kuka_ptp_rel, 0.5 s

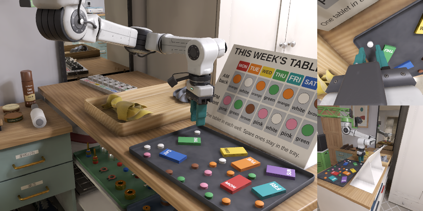R joints -3 74 93 111 -75 -94 -67, 556 -322 55, 0 1 -100, -65 -76 0, 30. Torso joints 445. Base. Camera -364 -707 464, 81 47 -34, 50 -87 0

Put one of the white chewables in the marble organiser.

PTP_REL {A1 -0.02, A2 -0.83, A3 0.82, A4 -0.44, A5 1.07, A6 0.57, A7 0.26}
